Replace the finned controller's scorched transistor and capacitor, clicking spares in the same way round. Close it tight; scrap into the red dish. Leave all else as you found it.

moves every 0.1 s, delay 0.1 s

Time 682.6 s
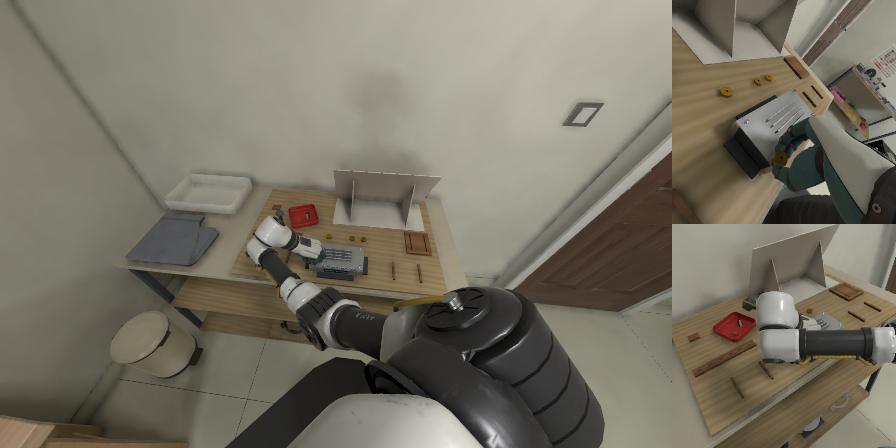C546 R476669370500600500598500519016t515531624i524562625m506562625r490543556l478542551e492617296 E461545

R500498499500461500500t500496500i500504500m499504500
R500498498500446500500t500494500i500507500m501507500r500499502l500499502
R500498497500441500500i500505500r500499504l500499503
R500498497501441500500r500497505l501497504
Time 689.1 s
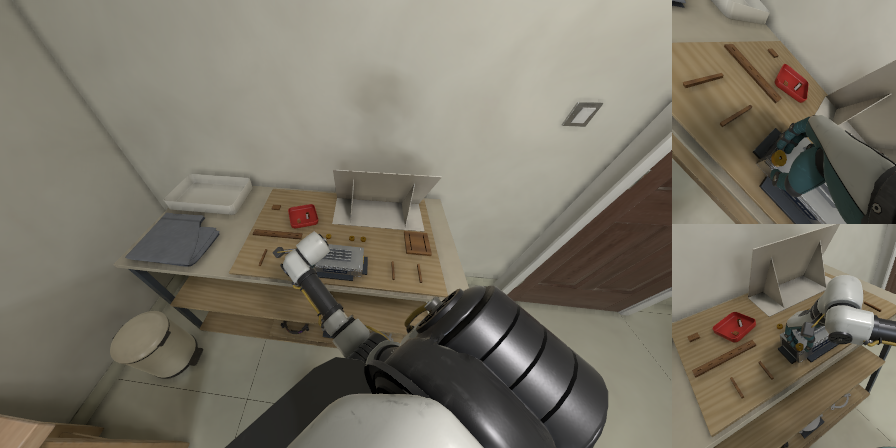C546 R476669370501600499477501597031t515523624i523569625m506570625r490541564l479539559e520633278 E461545

R499498500500443501500
R499499499499443501500
R499498500499442501500
R500498500499441501500
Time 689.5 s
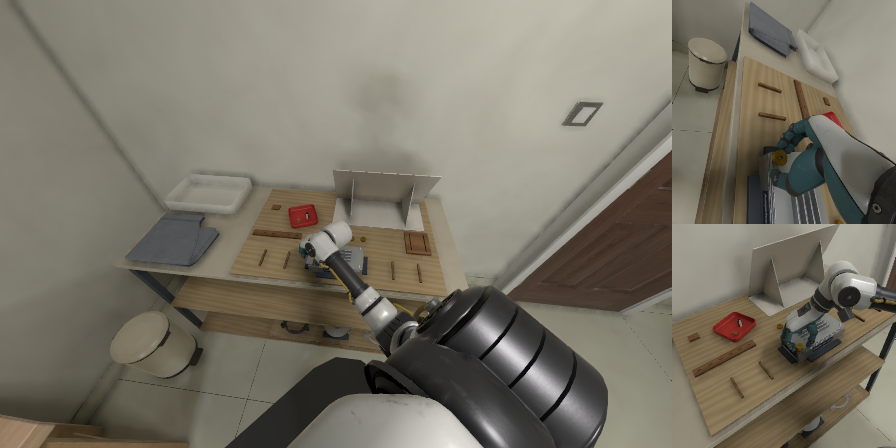C546 R476669370501600500415501553031t515523624i523569625m506570625r490541566l478539559e535629290 E461545

R499497500499441501500
R499498500499441501500
R499497500499441501500
R499497499498447500500
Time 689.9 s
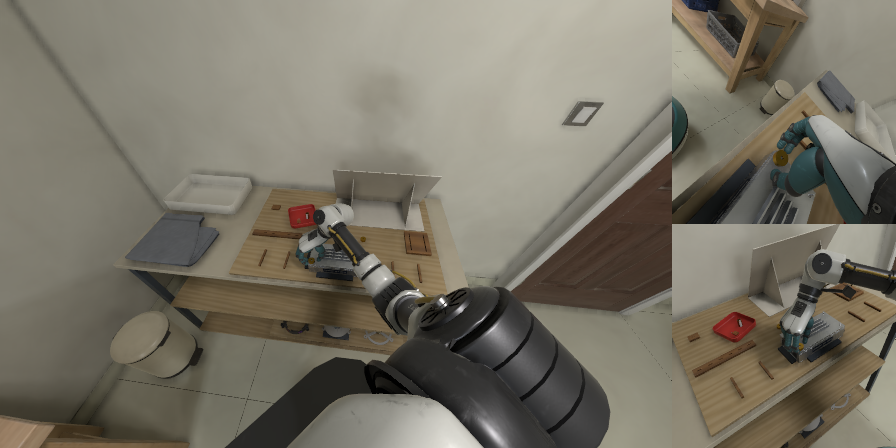C546 R476669370501600501406501467031t515523624i523569625m506570625r490541566l478539559e527618311 E461545

R498496498498466500500
hold
hold
R501498498500500500500
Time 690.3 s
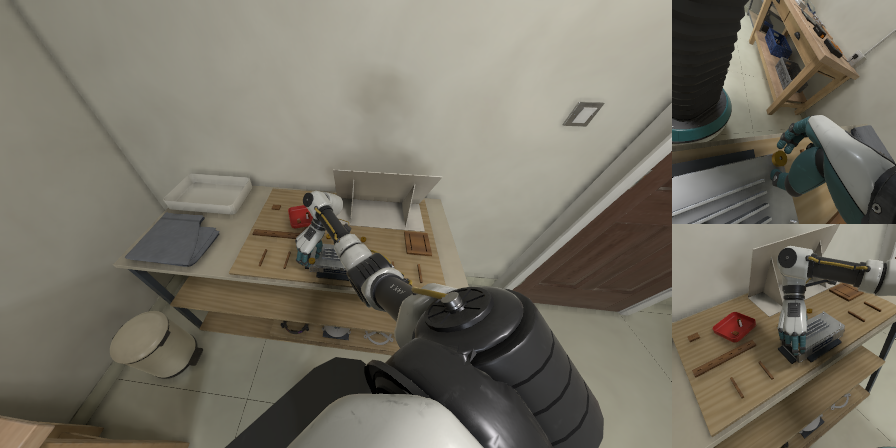C546 R476669370500600500426500433031t515523624i523569625m506570625r490541566l478539559e519613316 E461545

hold
Rm500499500
Rt500509500i500491500m500495500
R500498498500501500500
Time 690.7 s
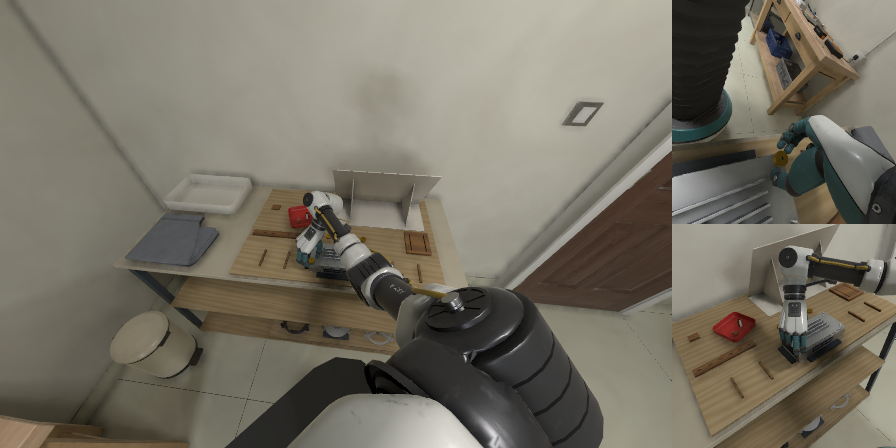C546 R476669370500600500426500433031t515523624i523569625m506570625r490541566l478539559e518613316 E461545

R500498498500503500500t500503500i500496500m500495500
R501499498500504500500t500498500i500501500m500495500
R500499498500506500500t501506498i500496499m500497499
R501498499501509500500t502519494i499490497m500492496r500500498l501500498
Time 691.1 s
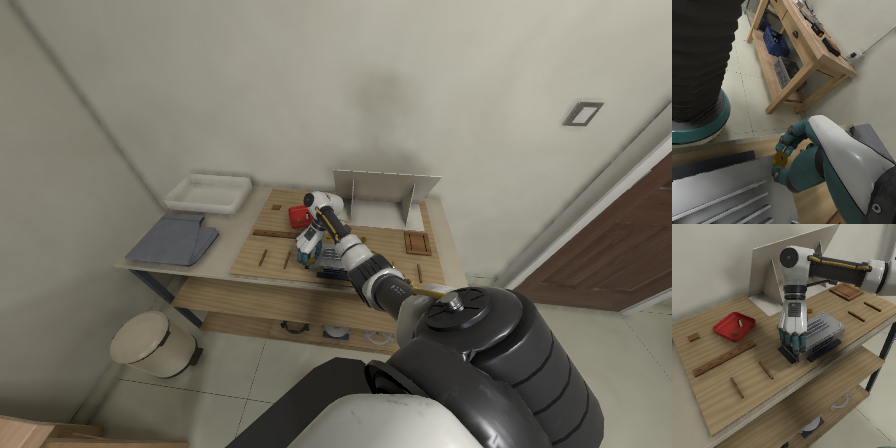C546 R476669370500600499424500435021t514528624i524564625m506564625r490541566l478539559e519613315 E461545

R501498499501522500500t503526491i498487496m499489495r500500497
R500498499500539500500t503522492i498489496l501500497
R500498498500552500500t503524491i498487495m499488494r500500497
R500498498500556500500t503526489i497485494m500487493r500500497l500500498
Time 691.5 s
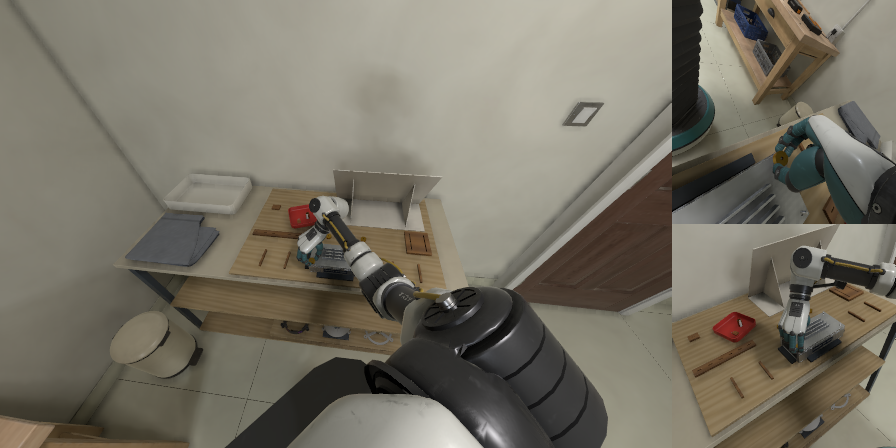C546 R476669370501600500408500461015t515532623i524562625m506563625r490541563l479539557e528618310 E461545

R500498498501558500500t504529487i497484494m500485493l500500498
R499498498501557500500r500500497l500500498
R499498498501557500500l500501498
R499498498500556500500i496484494r500501497l500501498
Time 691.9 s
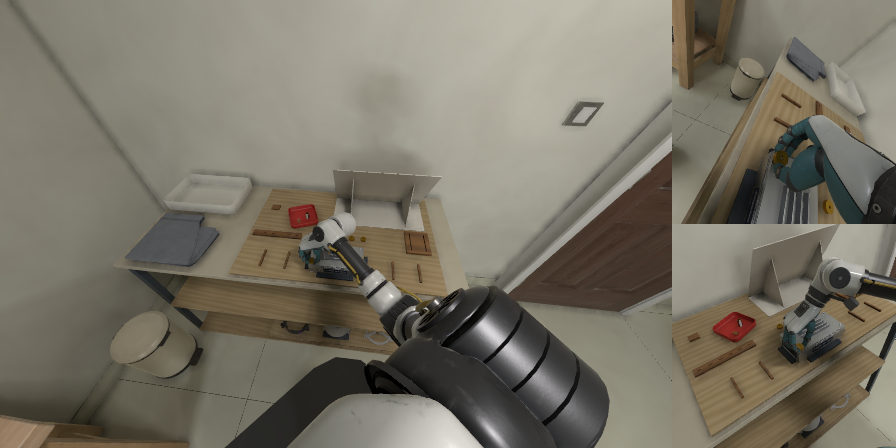C546 R476669370500600500407501537014t514533623i525561625m505563624r490540560l479539554e537628294 E461545

R499498499500556500500t505526489m500486494l500501498
R499498499501556499500
R499498499501557498500t505524490i497485494m500488494r500501499l500501499
R499498499500557499500m500489495l500501499
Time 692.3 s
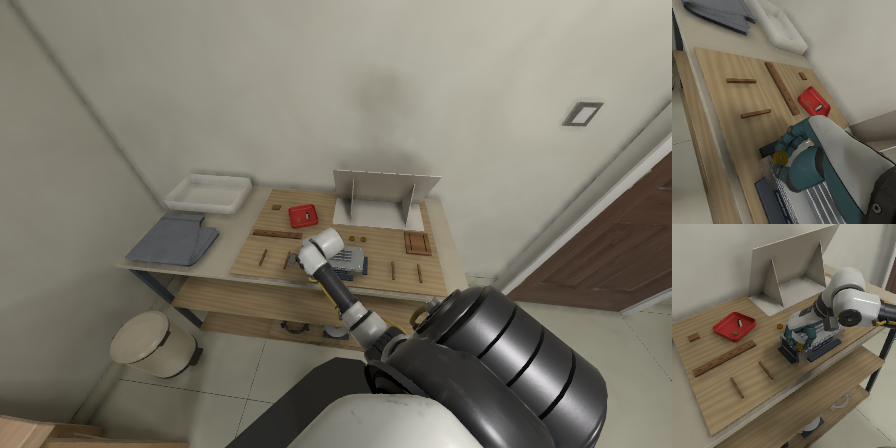C546 R476669370499600499459500591014t514533623i524562625m505563624r490541557l478541552e525633279 E461545

R500498499500557499500t504523491i497485495
R500498499500558499500r499501499
R500498499500558499500t503520492i497487495m500491496
R500498499500558499500t503523492i497485495m500490496
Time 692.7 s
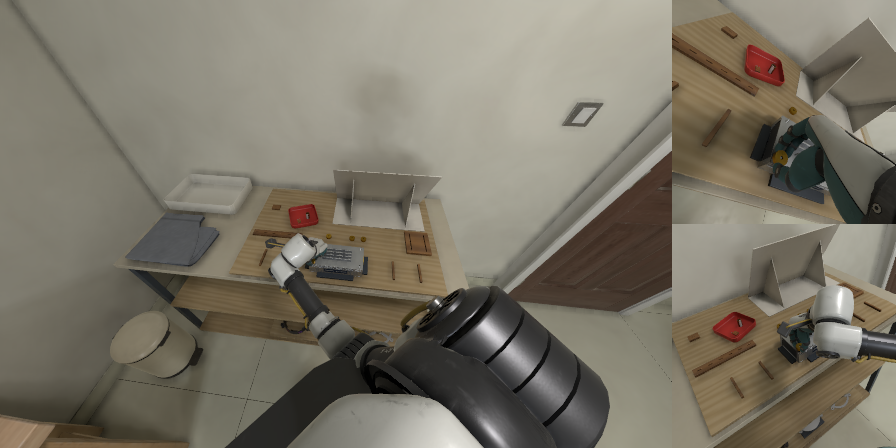C546 R476669370499600500545501589015t515533623i524562625m505563624r490542556l478542551e504629280 E461545

R500498499500558499500t502522492
R500498499500558500500t502523491
R501498499500546500500i498486495
R501498498499525499500t503522492m501491496
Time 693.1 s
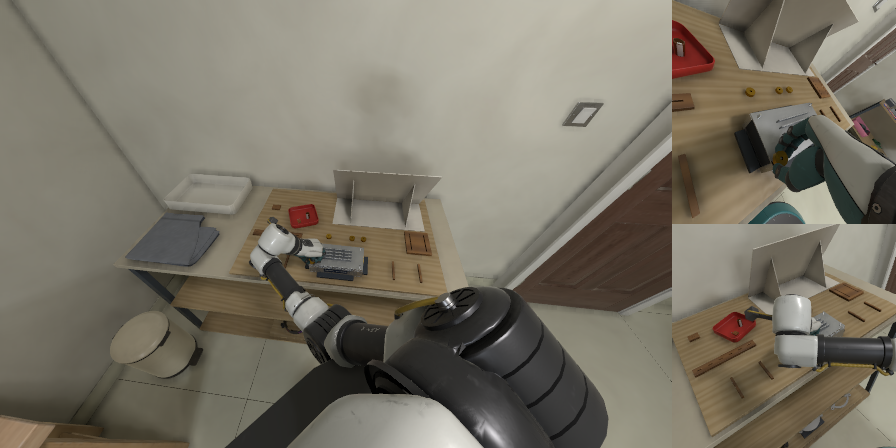C546 R476669370500600500592500539015t515532623i524562625m505562624r489543556l478542551e495621291 E461545

hold
hold
Rt503521493i497488496m500492497
Rt504520493
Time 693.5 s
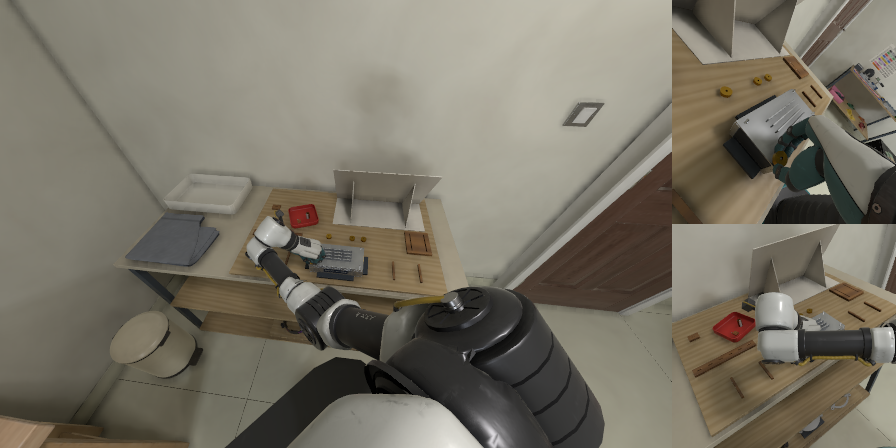C546 R476669370501600500598499518015t514532624i525561625m506562624r489543556l478542551e492617296 E461545

R500498499t503515495i497491497m500494498
R500498499500497501500t501505499i499497499m500498499
R500498499501492501500t500499500i500501500m500501500
R500498499501474501500t500497500i501503500m500503500
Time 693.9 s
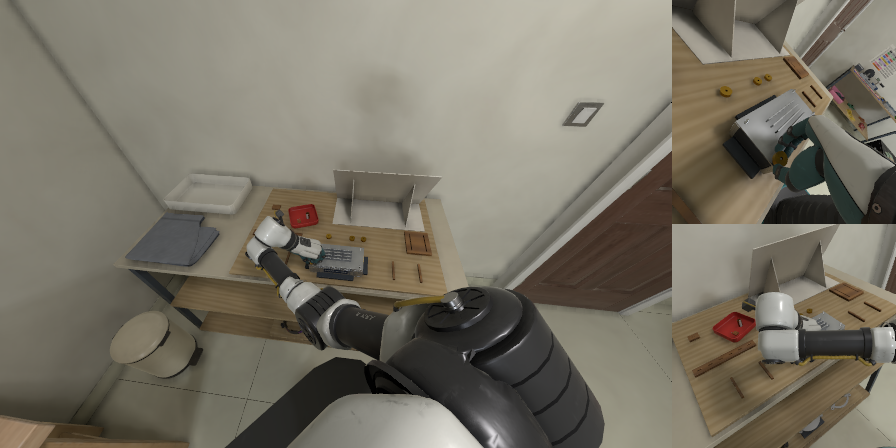C546 R476669370500600499598500520017t514531624i524562625m506563625r489543556l478542551e492618295 E461545

R500499499500454500500t500496500i500505500m500505500
R500499498500443500500t500494500i500507500m500507500r500500503l501498504
R500498498501441500500t500494500i499505500m500504500r500499504l500499503
R500498498501440500500t501497500i499503500m500501500r500498507l501498505
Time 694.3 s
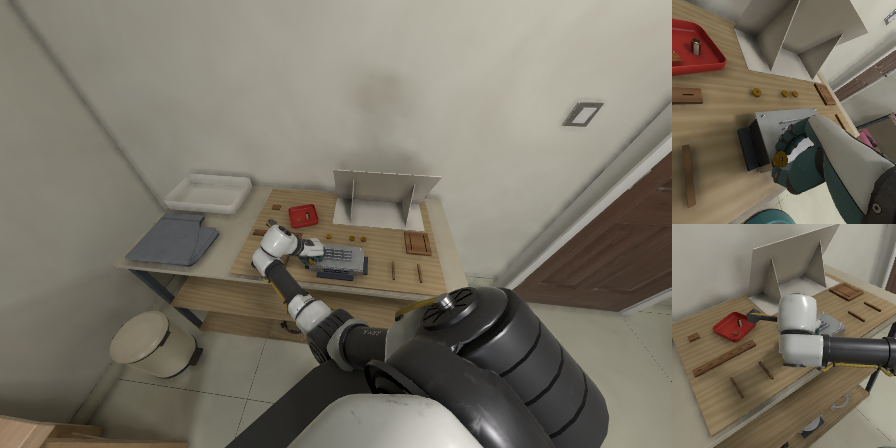C546 R476669370500600499576501565026t514526624i525567625m506569625r490543557l478541552e499625285 E461545

R500498499501440500500r500499504l500500503
R500498499501440501500r500501503l500500503
R500498499501440501500t500501500r500500502l500500502
R500498499501442501500r500500502
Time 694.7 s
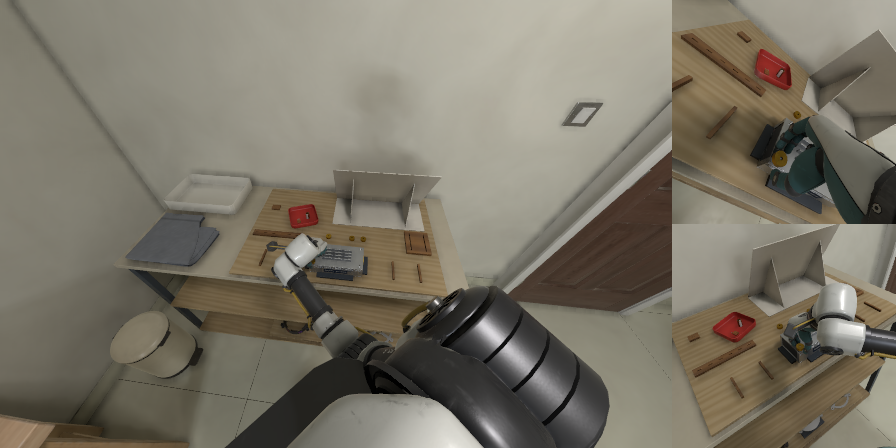C546 R476669370501600499505501600032t515523624i524570625m506570625r490541563l478540557e514632277 E461545

R500497500500443501500l501500501
R499497500500443501500r500499501l501500501
R499498500500442501500
R499498500500442501500r500499501
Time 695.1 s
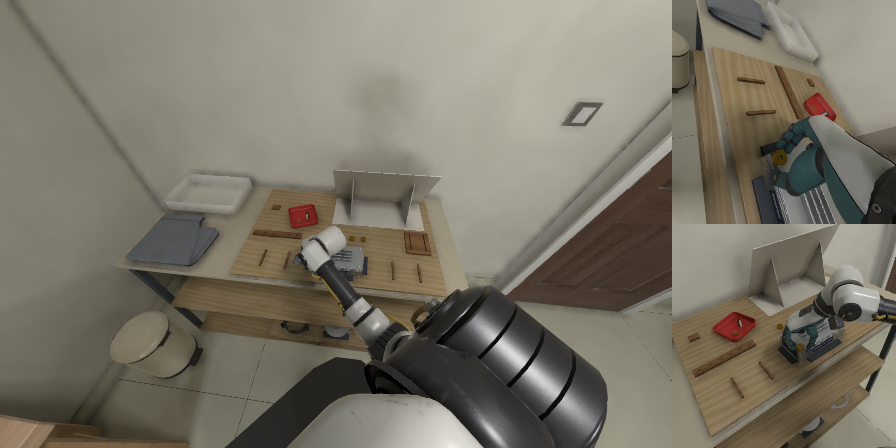C546 R476669370501600500433501574031t515524624i524570625m506570625r490541565l479540558e531632285 E461545

R499497500499442501500l500499501
R499497500499441501500
R498497500499441501500
R498497500499441501500
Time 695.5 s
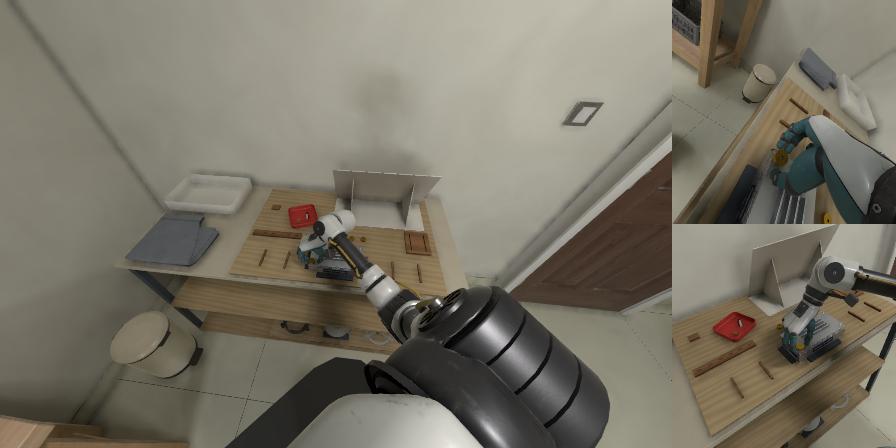C546 R476670370502600500400502504031t515524624i524570625m506570625r490540566l478539560e535624301 E461545

R498496500499443501500
R498496499499458501500
R499496498499479501500
hold
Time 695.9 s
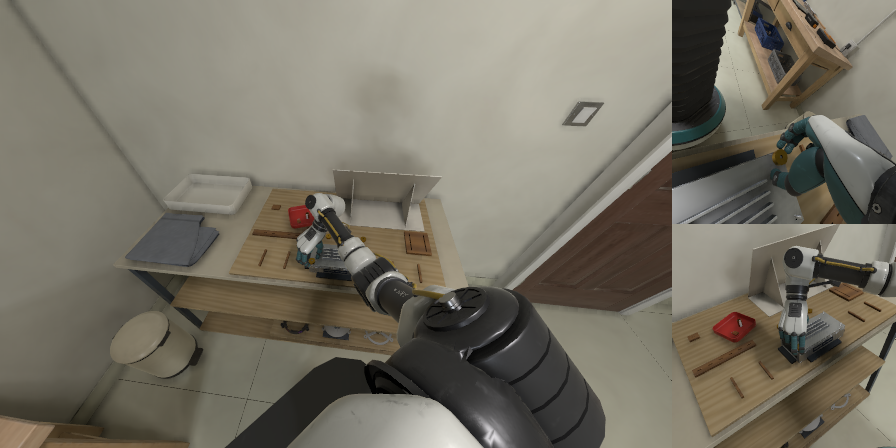C546 R476669370500600500423500436031t515524624i524570625m506570625r490540566l478539560e520614315 E461545

hold
hold
R500498499500501499500t500504500i500495500m500496500
R499499498500503499500
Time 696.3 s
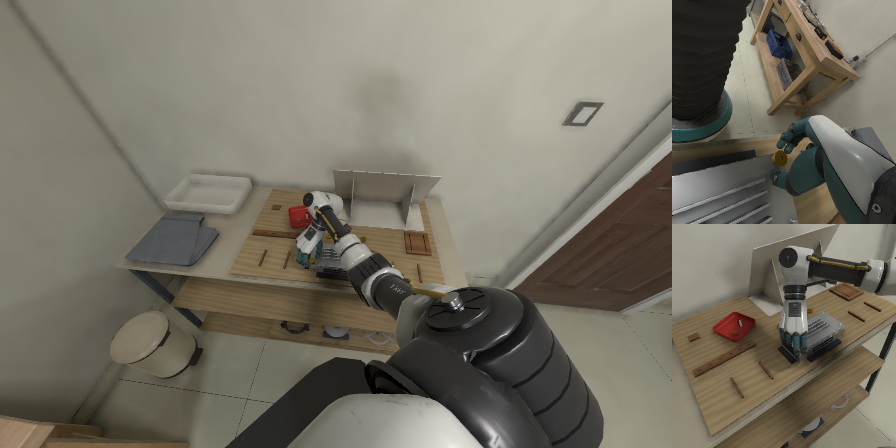C546 R476669370500600500426500432031t515524624i524570625m506570625r490540566l478539560e518613316 E461545

R499499498500504500500t500504500i500495500m500496500
R500499498500505500500t500503500i500495500m500496500
R501498499500507500500t500503500m500496500
R501498499501512500500t500503500i500499500m500496500
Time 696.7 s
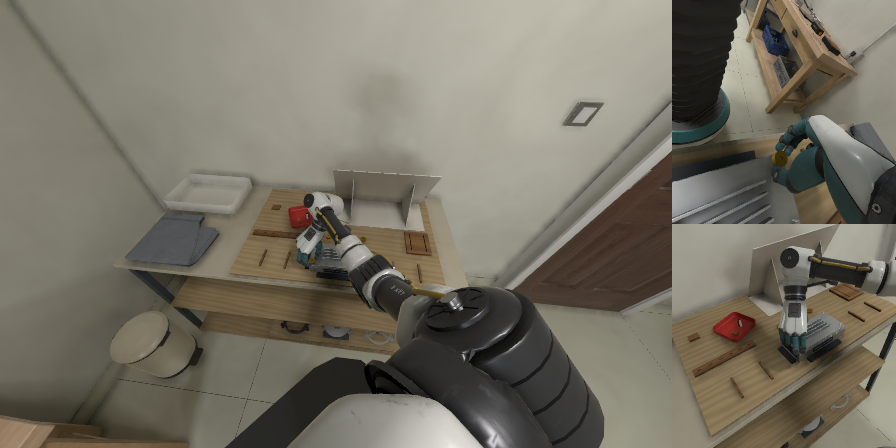C546 R476669370500600500423500436021t515528624i524564626m506565625r490540566l478539560e520614315 E461545

R501498499501529500500t501505499i499496499m500498499
R500498498500545500500t502517494i498489496m499492496r500501498l501501498
R501499498500555500500t504529488i497483494m499486493r500500497
R500498497501558500500t504531487i497481493m499485493l501500497
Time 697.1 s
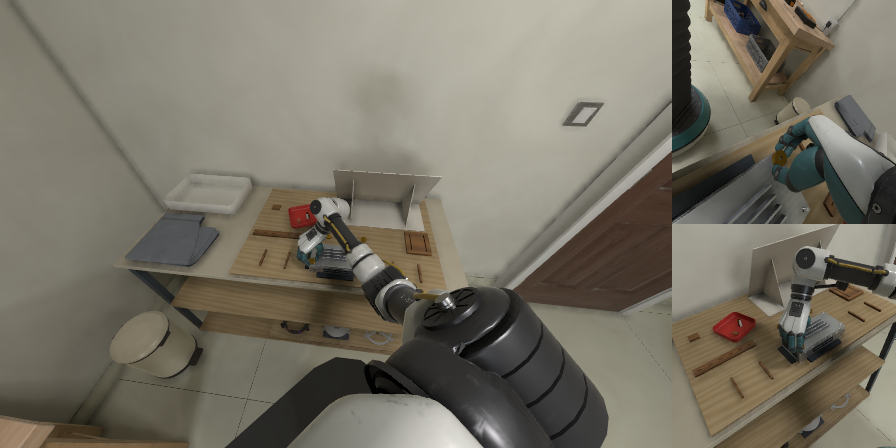C546 R476669370501600500406501467017t515531624i524563626m506563625r490540565l479539559e529619309 E461545

R499498497501558500500t505531487i497480493m500485493r500500497l501500497
R499498497501558501500r500500497
R499498498501557501500t506529487i497482493r500500497l500500498
R499498498501556500500t507525490i497485494m499488495r500500497l500500498
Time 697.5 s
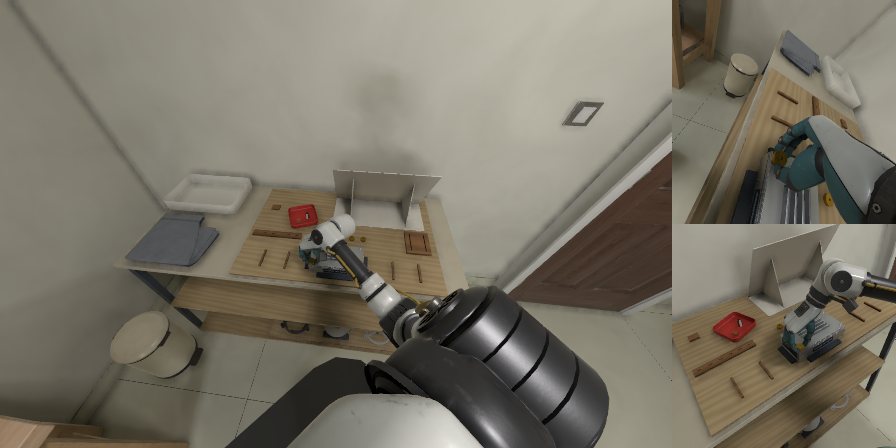C546 R476669370501600499410501544015t512532624i525562626m507562624r490540562l479539556e536628292 E461545

R498498498501556499500t507521492i497487495m498490496l500500498
R498498498501557499500t507518494i497489496m498491497r500501497l500501498
R498498498501558499500t506517494m499492497l500501498
R498498499501558499500t506516495m500493497
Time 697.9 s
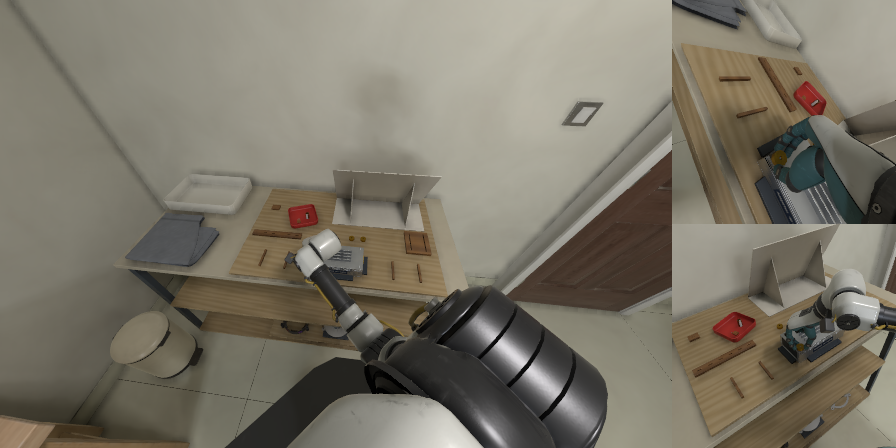C546 R476669370500600499466501594015t514532624i525562626m506561624r490540558l479540553e523633279 E461545

R497498499500558499500t504515495i497489496m500494497r500501499l500501499
R497498499500558499500t504517494i497488496
R497498500501558499500t504519494i498487496m500493497r500501499l500501499
R498498500501558499500t505524491i498485495m500491496r500501499
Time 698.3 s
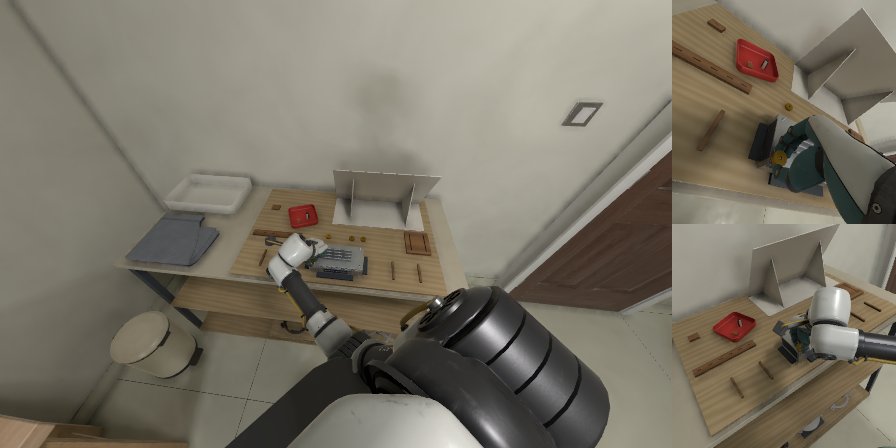C546 R476670370500600499552501585016t515531624i523563625m506561624r490541557l478541551e503628281 E461545

R498498500500559499500t506527489i498484494m500490495r500502499
R498497500500556499500t506526490m499490496
R499497501500538499500
R499497500500517499500t506524491i496485495
